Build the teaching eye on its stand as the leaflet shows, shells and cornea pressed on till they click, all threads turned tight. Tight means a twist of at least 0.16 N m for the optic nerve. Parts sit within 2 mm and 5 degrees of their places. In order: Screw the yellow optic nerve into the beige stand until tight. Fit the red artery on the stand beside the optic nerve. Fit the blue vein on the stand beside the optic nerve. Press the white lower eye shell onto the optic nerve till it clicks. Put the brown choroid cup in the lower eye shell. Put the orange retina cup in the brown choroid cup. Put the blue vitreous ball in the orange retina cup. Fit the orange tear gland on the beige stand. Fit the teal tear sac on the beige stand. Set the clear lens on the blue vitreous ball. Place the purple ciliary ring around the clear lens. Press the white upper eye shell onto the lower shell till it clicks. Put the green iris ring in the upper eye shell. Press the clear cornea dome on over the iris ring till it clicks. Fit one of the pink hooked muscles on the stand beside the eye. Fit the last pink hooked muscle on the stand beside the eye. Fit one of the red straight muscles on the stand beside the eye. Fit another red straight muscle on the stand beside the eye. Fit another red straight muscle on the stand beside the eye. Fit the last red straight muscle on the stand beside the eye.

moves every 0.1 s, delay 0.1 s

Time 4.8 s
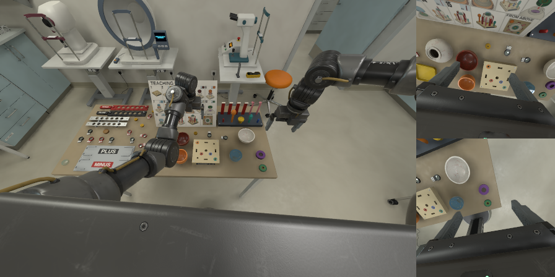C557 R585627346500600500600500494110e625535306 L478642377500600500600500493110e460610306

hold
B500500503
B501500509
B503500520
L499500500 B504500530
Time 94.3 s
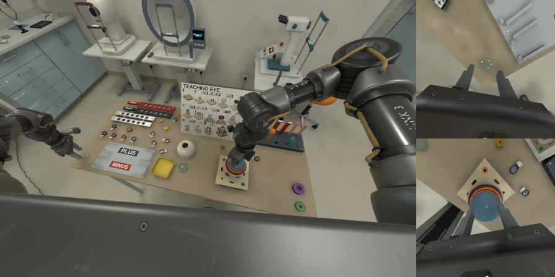C557 R534639311500600500571500570054e586541324 L325669333500600500549500413050e362566292

R501506499
R500506499
R500506499
R500506500
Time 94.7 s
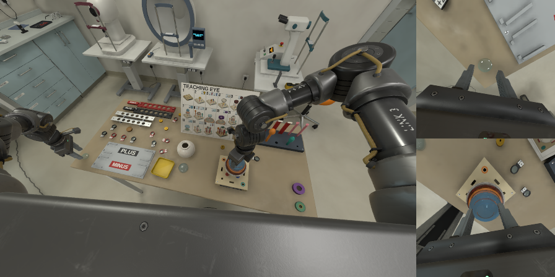C557 R534641310500600500571500570054e586544324 L325669333500600500549500413050e362566292

R500506500
R500505500
R500506499
R500505499
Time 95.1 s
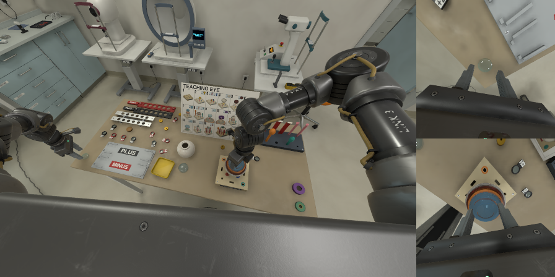C557 R534644310500600500571500570054e586546324 L325669333500600500549500413050e362566292

R500505500
R500503500
R500502500
hold
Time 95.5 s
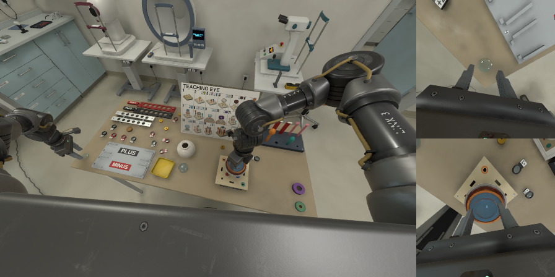C557 R534646311500600500571500570054e586548324 L325669333500600500549500413050e362566292

hold
R500500500500500500510
hold
hold
hold
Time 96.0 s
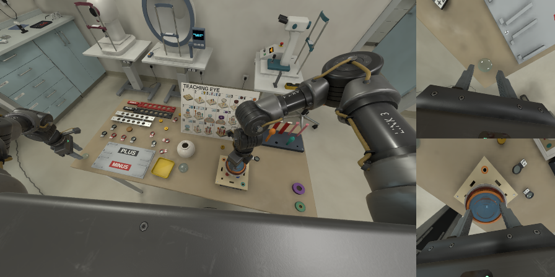C557 R534646311500600500571500570064e586548324 L325669333500600500549500413050e362566292

R500496499
R500490499
R504483503
R510480509
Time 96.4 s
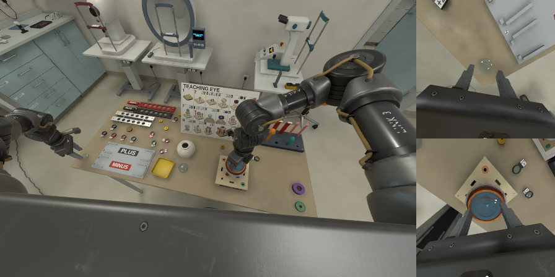C557 R534644310500600500571500570064e586547324 L325669333500600500549500413050e362566292

R521482518
R533487529500501500500e536484489
R543492538499504500482e542486486
R548495542500506500500
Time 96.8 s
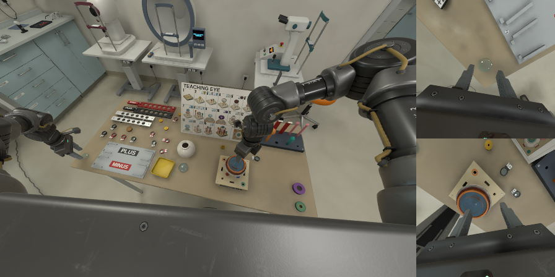C557 R543637319500600500572500570064e594540322 L325669333500600500549500413050e362565292

R549496543500508500500
R549499542500509500500
R549498542500509500500
R549499542500509500500
